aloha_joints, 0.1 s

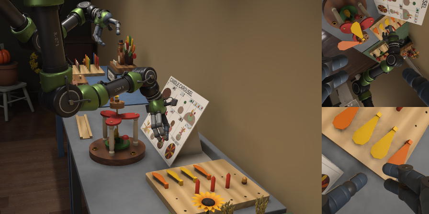R joints 3 -1 100 -11 -71 151, 480 -326 147, -18 -47 -86, -91 -25 33, 20, tips 0 -19 146, 12 18 146, -12 18 147. L joints 12 37 76 86 -99 147, 623 129 449, -31 -72 -62, 49 -68 55, 70, tips 0 44 145, 12 -43 146, -12 -43 146. Torso joints 765. Base. Camera -493 -1123 685, 73 61 -32, 65 -76 3
[0.202, 0.646, 1.328, 1.507, -1.730, 2.565, 0.55, 0.000, 0.044, 0.145, 0.012, -0.043, 0.146, -0.012, -0.043, 0.146, 0.048, -0.022, 1.739, -0.192, -1.240, 2.635, 0.16, 0.000, -0.019, 0.146, 0.012, 0.018, 0.146, -0.012, 0.018, 0.147, 0.765, 0.000, 0.000, 0.000]

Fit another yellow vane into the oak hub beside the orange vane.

[0.202, 0.646, 1.327, 1.507, -1.730, 2.565, 0.56, 0.000, 0.045, 0.145, 0.012, -0.043, 0.146, -0.012, -0.043, 0.146, 0.174, 0.015, 1.610, -0.204, -1.135, 2.634, 0.16, 0.000, -0.019, 0.145, 0.012, 0.018, 0.146, -0.012, 0.018, 0.147, 0.765, 0.000, 0.000, 0.000]
